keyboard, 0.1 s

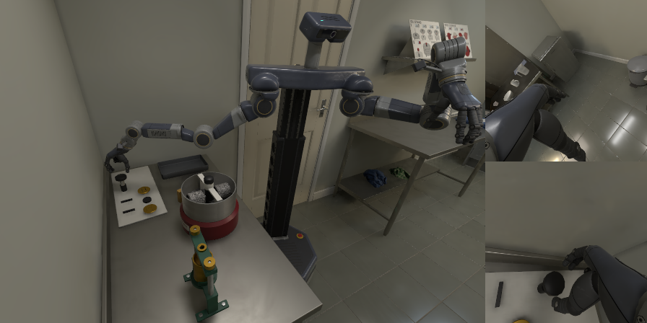R -570 605 942, 1 100 0, -100 1 5, 61, tips 15 9 124, 24 84 125, 7 84 125, -10 40 66, -22 39 59. L 606 235 638, 0 100 0, -12 0 99, 96, tips 15 12 123, 21 -106 124, 4 -106 125, -13 -107 122, -28 -104 102. Base. Camera 734, 2 49 87, 100 -4 0

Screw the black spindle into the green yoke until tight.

R> f1 x1
